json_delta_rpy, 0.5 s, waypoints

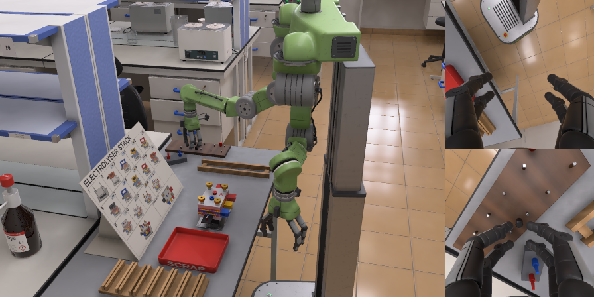R 502 -417 47, 0 0 -100, -51 86 0, 21, tips 19 -18 146, 18 19 146, -18 18 147, -18 -19 147. L 114 346 131, 0 0 -100, -83 56 0, 93, tips 18 54 147, 18 -54 147, -18 -55 146, -18 55 147. Base. Camera 180 1517 1076, 8 -88 -48, -100 -8 -4

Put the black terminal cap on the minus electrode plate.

{"right": {"position": {"x": 0.1, "y": -0.4, "z": -12.7}, "rotation": {"roll": -0.1, "pitch": -0.1, "yaw": 0.0}, "grip": 0.17, "thumb": {"thumb_x": 0.0, "thumb_y": -0.1, "thumb_z": 0.0}, "index": {"index_x": 0.0, "index_y": 0.8, "index_z": -0.1}, "middle": {"middle_x": 0.0, "middle_y": -0.1, "middle_z": 0.1}, "ring": {"ring_x": 0.0, "ring_y": -0.8, "ring_z": 0.0}}, "left": {"position": {"x": 0.1, "y": 0.0, "z": 0.3}, "grip": 0.74, "thumb": {"thumb_x": 0.0, "thumb_y": -0.1, "thumb_z": 0.0}, "index": {"index_x": 0.0, "index_y": -0.5, "index_z": -0.1}, "middle": {"middle_x": 0.0, "middle_y": -0.5, "middle_z": -0.1}, "ring": {"ring_x": 0.0, "ring_y": 0.7, "ring_z": -0.1}}}
